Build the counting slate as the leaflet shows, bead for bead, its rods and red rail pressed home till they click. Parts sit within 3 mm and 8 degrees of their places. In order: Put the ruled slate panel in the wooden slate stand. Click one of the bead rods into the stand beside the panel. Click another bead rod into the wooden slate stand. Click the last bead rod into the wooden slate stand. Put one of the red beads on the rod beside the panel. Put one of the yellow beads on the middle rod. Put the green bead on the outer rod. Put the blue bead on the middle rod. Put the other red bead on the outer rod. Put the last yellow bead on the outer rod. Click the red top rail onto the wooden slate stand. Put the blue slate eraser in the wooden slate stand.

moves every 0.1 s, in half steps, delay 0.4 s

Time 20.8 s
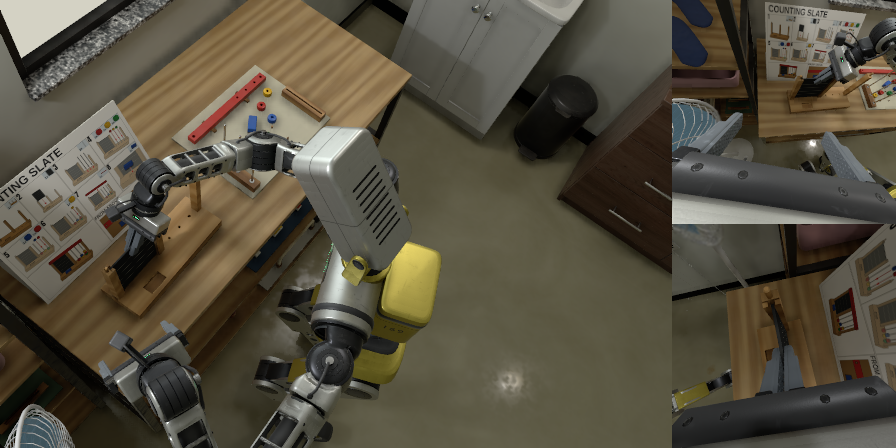C562 R442817380473586457416500554009e512796443 L460765314459577550577500563110e509776247

hold
R500478500
R503456505500500500503
R517444518500506498500
R533448536501514496500
R552464556501524494500e524504550
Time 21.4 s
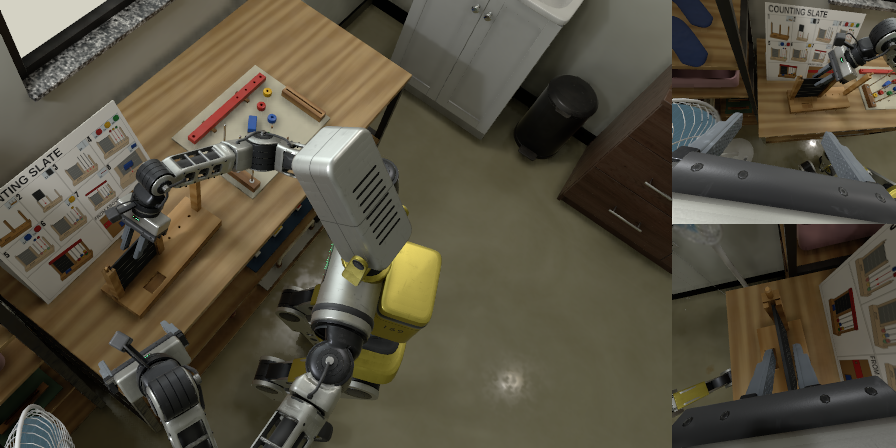C562 R442817380473587458416500554026e511795443 L460765314459577550577500563110e509776247

R565482569503530495500
R574492577503534495500
R576492577504534493500
R576492577502534492500
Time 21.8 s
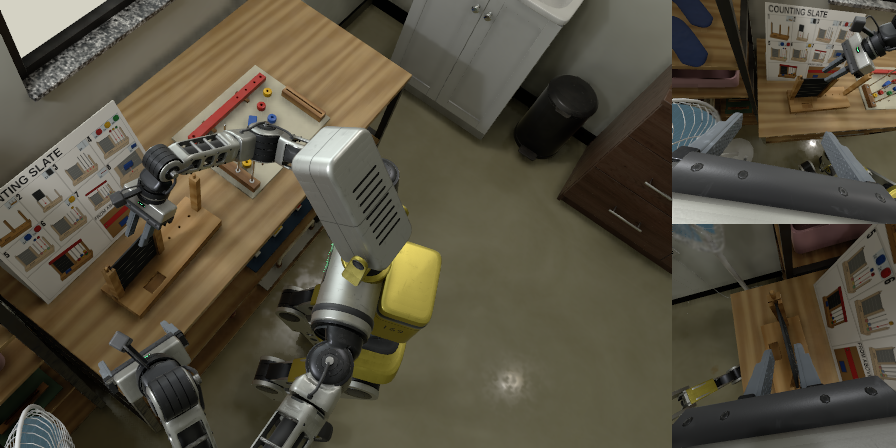C562 R447806385472587460420501559029e512791446 L460765314459577550577500563110e509776247

R574494577504532493500e555490567
R575494579504532493500e565482571
R575492579504534493500e570476568
R576490577502534492500e576468565
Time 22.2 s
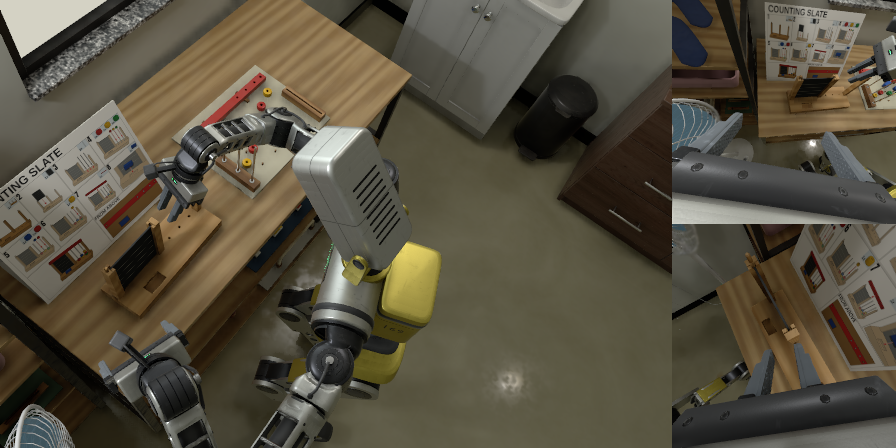C562 R462803401466589470436502577029e521794460 L460765314459577550578500563110e510776247

R576492577502532492500e580468558
R578492578504532493500
R578490578504534493500
R576492577504534493500
